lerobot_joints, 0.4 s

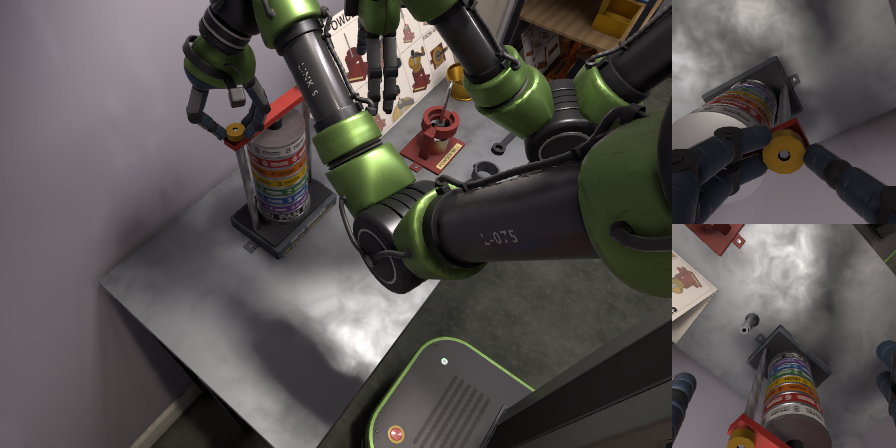R joints -30 17 121 -43 -115 -134, 486 -66 346, 1 0 -100, -74 67 0, 126, tips 0 -72 146, 12 72 147, -12 73 147. L joints -17 25 101 -40 -108 -124, 592 131 311, 0 -1 -100, 54 84 0, 22, tips 0 22 144, 12 -17 145, -12 -18 146. Torso joints 800. Base. Camera 170 432 785, 34 -45 -82, -78 -62 2
{"right_j1.pos": -30.2, "right_j2.pos": 16.7, "right_j3.pos": 120.8, "right_j4.pos": -42.7, "right_j5.pos": -115.1, "right_j6.pos": -134.4, "right_grip.pos": 100, "right_thumb_x.pos": 0.0, "right_thumb_y.pos": -71.8, "right_thumb_z.pos": 145.8, "right_index_x.pos": 11.5, "right_index_y.pos": 71.6, "right_index_z.pos": 146.7, "right_middle_x.pos": -11.5, "right_middle_y.pos": 72.7, "right_middle_z.pos": 146.5, "left_j1.pos": -17.4, "left_j2.pos": 24.9, "left_j3.pos": 100.6, "left_j4.pos": -40.5, "left_j5.pos": -107.8, "left_j6.pos": -123.8, "left_grip.pos": 18, "left_thumb_x.pos": 0.0, "left_thumb_y.pos": 21.9, "left_thumb_z.pos": 144.0, "left_index_x.pos": 11.5, "left_index_y.pos": -16.8, "left_index_z.pos": 145.3, "left_middle_x.pos": -11.5, "left_middle_y.pos": -18.1, "left_middle_z.pos": 145.7, "t1.pos": 799.9, "forward.pos": 0.0, "left.pos": 0.0, "turn_left.pos": 0.0}

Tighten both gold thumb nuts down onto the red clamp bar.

{"right_j1.pos": -30.4, "right_j2.pos": 14.8, "right_j3.pos": 123.5, "right_j4.pos": -42.3, "right_j5.pos": -115.4, "right_j6.pos": -136.1, "right_grip.pos": 100, "right_thumb_x.pos": 0.0, "right_thumb_y.pos": -75.1, "right_thumb_z.pos": 145.4, "right_index_x.pos": 11.5, "right_index_y.pos": 73.8, "right_index_z.pos": 146.5, "right_middle_x.pos": -11.5, "right_middle_y.pos": 73.9, "right_middle_z.pos": 146.4, "left_j1.pos": -12.9, "left_j2.pos": 19.4, "left_j3.pos": 109.3, "left_j4.pos": -14.4, "left_j5.pos": -90.8, "left_j6.pos": -162.2, "left_grip.pos": 3, "left_thumb_x.pos": 0.0, "left_thumb_y.pos": 1.1, "left_thumb_z.pos": 135.7, "left_index_x.pos": 11.5, "left_index_y.pos": -0.3, "left_index_z.pos": 139.0, "left_middle_x.pos": -11.5, "left_middle_y.pos": -1.4, "left_middle_z.pos": 139.6, "t1.pos": 800.0, "forward.pos": 0.0, "left.pos": 0.0, "turn_left.pos": 0.0}
